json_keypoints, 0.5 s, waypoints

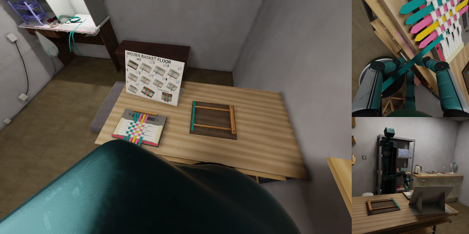R 44 345 39, 45 27 -85, 81 -52 26, 28, tips 0 -22 152, 19 11 152, -19 11 152. Base. Head 44 58. Camera 79 48 766, 38 37 -85, 70 -71 0
{"arm": {"points": [-9.7, 313.1, 141.8, 24.5, 357.7, 33.1, 63.3, 332.7, 45.5], "thumb": [0.0, -22.4, 152.3], "index": [19.2, 11.1, 152.3], "middle": [-19.2, 11.1, 152.1]}, "base": [0.0, 0.0, 0.000], "head": [0.776, 1.016]}

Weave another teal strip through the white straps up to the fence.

{"arm": {"points": [-59.1, 281.4, 138.6, -23.3, 324.3, 30.5, 10.4, 303.3, 41.1], "thumb": [0.0, -19.3, 152.8], "index": [17.1, 10.3, 152.4], "middle": [-17.2, 10.4, 152.3]}, "base": [0.3, -0.1, 0.000]}
